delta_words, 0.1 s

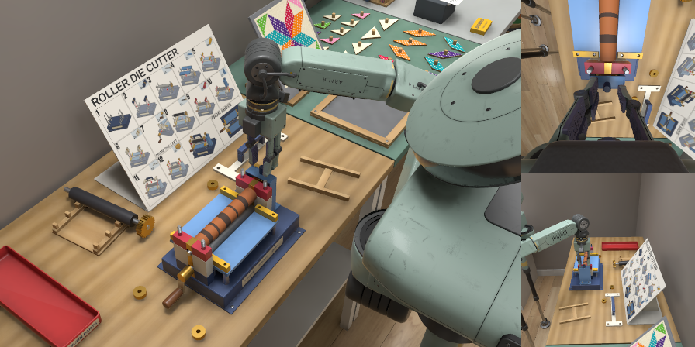R 8 832 928, 0 100 1, -82 0 57, 32. Base. Camera 1022, 0 68 73, 100 -1 0

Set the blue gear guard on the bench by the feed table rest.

R down 13 near 1 cw 1 B500500500
